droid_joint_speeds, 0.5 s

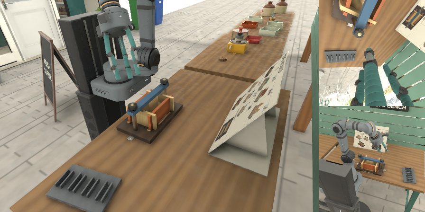R joints -25 114 -13 104 3 84 85, 335 -227 269, 43 -31 -85, 42 90 -11, 60. Torso joints 674. Base. Camera 745 -683 546, -45 69 -56, 85 52 -4

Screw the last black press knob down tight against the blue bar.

[-0.03, 0.03, 0.01, -0.02, 0.01, 0.01, -0.01, 0.53, -0.002, 0.000, 0.000, 0.000]
